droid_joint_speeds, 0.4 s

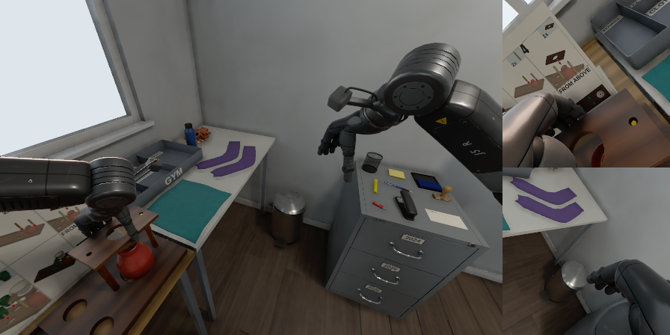R joints 97 57 -55 111 -105 101 -133, 473 -267 1114, 0 0 -100, 100 0 0, 96, tips 15 -12 123, 21 106 124, 4 106 125, -13 107 122, -28 104 102. L joints -48 141 48 114 79 -86 128, 476 265 953, 0 0 -100, -52 -85 0, 85, tips 15 3 124, 21 -97 126, 4 -97 125, -12 -97 122, -28 -94 107. Torso joints 242. Base. Camera 127 -14 1350, 82 -13 -55, -14 -99 1

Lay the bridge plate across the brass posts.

[0.00, 0.00, 0.00, 0.00, 0.00, 0.00, 0.00, 0.00, 0.000, 0.000, 0.000, 0.000, 0.000, 0.000, 0.000, 0.000, 0.000, 0.000, 0.000, 0.000, 0.000, 0.000, 0.000, -0.04, 0.01, -0.02, -0.01, -0.02, 0.02, 0.05, 0.27, 0.000, 0.000, 0.000, 0.000, 0.000, 0.000, 0.000, 0.000, 0.000, 0.000, 0.000, 0.000, 0.000, 0.000, 0.000, 0.000, 0.000, 0.000, 0.000]
